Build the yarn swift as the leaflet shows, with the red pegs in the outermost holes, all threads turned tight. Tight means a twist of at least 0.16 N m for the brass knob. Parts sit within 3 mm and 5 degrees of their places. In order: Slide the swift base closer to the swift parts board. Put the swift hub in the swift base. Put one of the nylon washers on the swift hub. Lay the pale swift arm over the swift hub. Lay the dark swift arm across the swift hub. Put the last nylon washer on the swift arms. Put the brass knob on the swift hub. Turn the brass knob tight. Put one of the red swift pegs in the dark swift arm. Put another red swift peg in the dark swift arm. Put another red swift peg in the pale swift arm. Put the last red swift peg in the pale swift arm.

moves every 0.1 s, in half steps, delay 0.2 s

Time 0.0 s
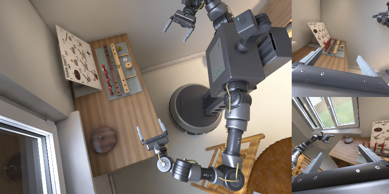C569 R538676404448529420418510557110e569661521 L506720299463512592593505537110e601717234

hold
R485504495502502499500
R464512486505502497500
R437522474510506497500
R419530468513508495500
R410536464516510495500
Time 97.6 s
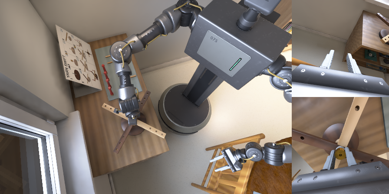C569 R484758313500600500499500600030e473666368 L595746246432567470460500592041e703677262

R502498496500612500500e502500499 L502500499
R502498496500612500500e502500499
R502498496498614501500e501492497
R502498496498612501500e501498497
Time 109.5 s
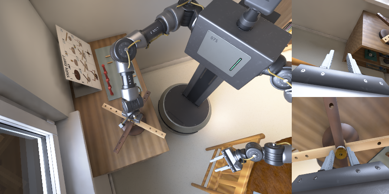C569 R484758312500600500405500532039e476652362 L595746246432567470460500592041e703677262

R500500500500390500500e501496497
R500498500500388500500e500500500
R500500500500388500500e497504502
R500500500500386500500e497506502
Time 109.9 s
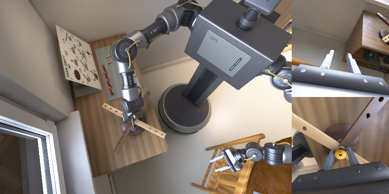C569 R484758312500600500411500455039e477650361 L595746246432567470460500592041e703677262

R501500502500388500500
R500500500502398499500
R500500500502416499500
R500498500500444500500
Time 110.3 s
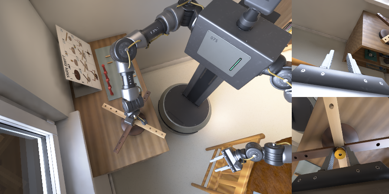C569 R484758313500600500469500405039e477651361 L595746246432567470460500592041e703677262

R500498500500472500500
hold
hold
R500500500500502500481
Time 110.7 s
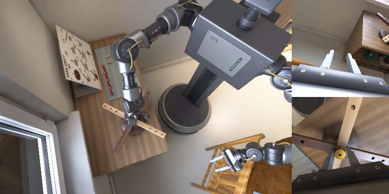C569 R484758312500600501503501400039e478648360 L595746246432567470460500592041e703677262

R500500500
hold
hold
hold
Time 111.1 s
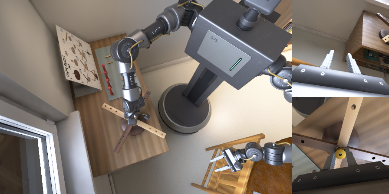C569 R484758313500600501502501400031e478648359 L595746246432567470460500592041e703677262

L502500499
R501500497497522499500
R501500497497564499500
R501500497500598500500
R501500497500612500500
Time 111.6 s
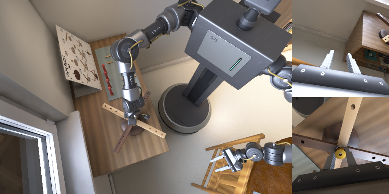C569 R484758313500600501498501400030e478648360 L595746246432567470460500592041e703677262

R499500498498614501500 L498500501
R500500500498614501500
R502500499498614501500
R502500499498612501500
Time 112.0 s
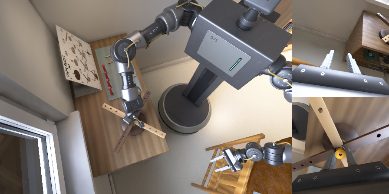C569 R484758313500600501432501427030e476654362 L595746246432567470460500592041e703677262

R502500499500612500500
R502500499500612500500
R502500499498614501500
R502500499500612500500
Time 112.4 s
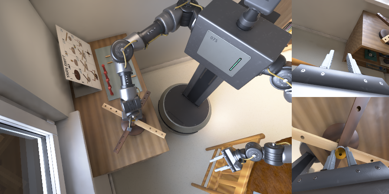C569 R484758313501600501400501497030e474659365 L595746246432567470460500592041e703677262

R502500499500612500500e499518505
R502498499500614500500
R502498499500612500500e499506503
R502498499500612500500e500504500
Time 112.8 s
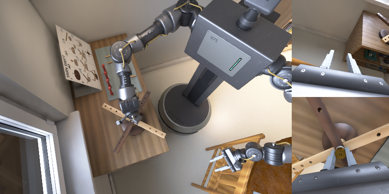C569 R484758313501600500421500562030e473664367 L595746246432567470460500592041e703677262

R502498499500612500500e501496497
R502498499500614500500
R503498498500614500500e501496497
R503498498500614500500e501492495
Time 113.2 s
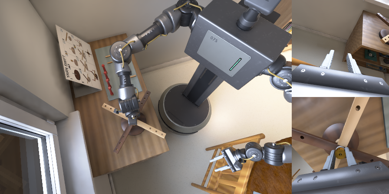C569 R484758313500600500498500600030e473666368 L595746246432567470460500592041e703677262

R503498498500612500500e502492496
R502498496500612500500e502498496 L502500499
R502498496500612500500e502498496
R502498496500612500500e502500496
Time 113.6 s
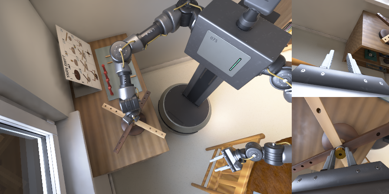C569 R484758313500600500570500571030e473665367 L595746246432567470460500592041e703677262

R502498496500610500500e502500496
R502498496500612500500e502500496
R502498496500612500500e502498499
R502498496500612500500
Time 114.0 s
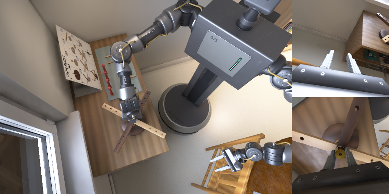C569 R484758313500600500600500500030e473665367 L595746246432567470460500592041e703677262

R501498497500604500500
R501498497500584500500
R501498497500558500500
R501498497500528500500
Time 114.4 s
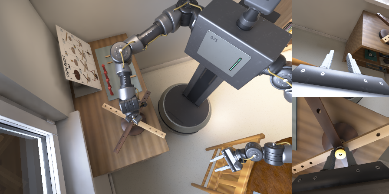C569 R484758313500600500572500431030e473667368 L595746246432567470460500592041e703677262

hold
hold
R501498497500498500510
R501498497500498500509
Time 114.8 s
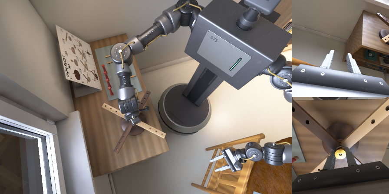C569 R484758313500600500552500414030e474669368 L595746246432567470460500592041e703677262

hold
hold
R498500501500492500500
R498500501500456500500e499486498
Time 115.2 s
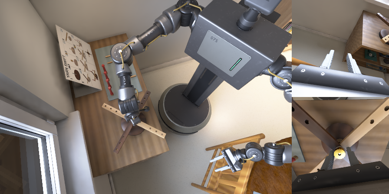C569 R484758312500600500552500415039e474669368 L595746246432567470460500592041e703677262

R500500500500416500500
R500498500500394500500
R501498502500388500500e500472496
R500500500500388500500
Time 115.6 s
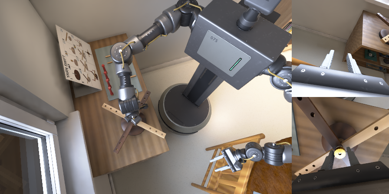C569 R484758312500600500574500433039e474667367 L595746246432567470460500592041e703677262

R500500500500388500500
R500500500500388500500
R500498500500388500500e502474492
R500500500500386500500
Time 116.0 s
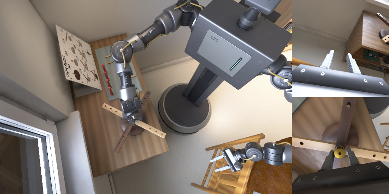C569 R484758312500600500600500505039e474662366 L595746246432567470460500592041e703677262

R501500502500388500500e506470490
R501498502500390500500
R500498500500388500500
R500500500500386500500
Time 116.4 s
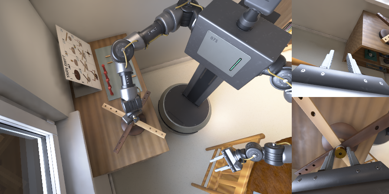C569 R484758312500600500567500575039e475657364 L595746246432567470460500592041e703677262

R499500498500388500500
R500500500500388500500e503486494
R500500500500388500500e498496501 Le500502500
R501498502499390498500
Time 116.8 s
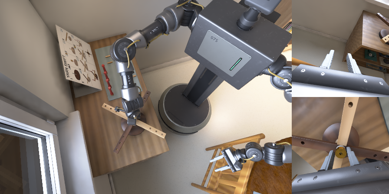C569 R484758312500600500494500600039e476652362 L595746246432567470460500592041e703677262

R501500502499388498500e498500501 Le500500500
R500500500500388500500e500504500
R498500501500388500500e498504501
R500500500500388500500e500502500 Le500500500
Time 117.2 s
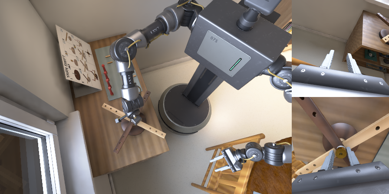C569 R485757312501600500425501566039e476651362 L595746246432567470460500592041e703677262

R500500500500388500500e498502501 Le500500500
R500500500500386500500e501500497
R498500501500388500500e499500498
R498498501500388500500e502498499
